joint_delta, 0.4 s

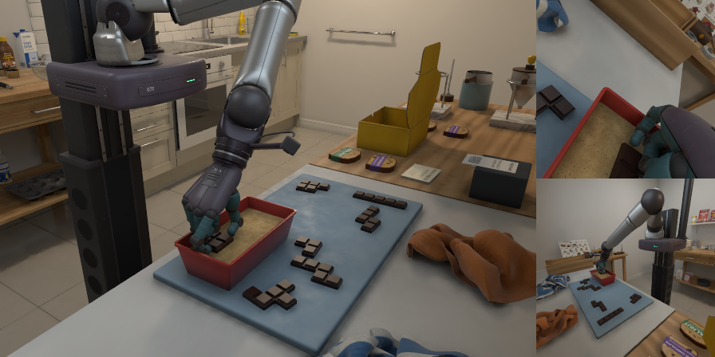R joints -35 79 -56 109 62 23 40, 457 -175 54, 0 3 -100, 3 -100 -3, 31, tips 16 14 108, 16 79 109, 6 43 70, -10 41 61, -21 39 55. Torso joints 844. Base. Camera 869 -644 450, -51 76 -40, 83 56 1

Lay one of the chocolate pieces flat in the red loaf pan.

R483468465519474525498501t500500500i500500500m500501504r500499505l500500504 B500500500
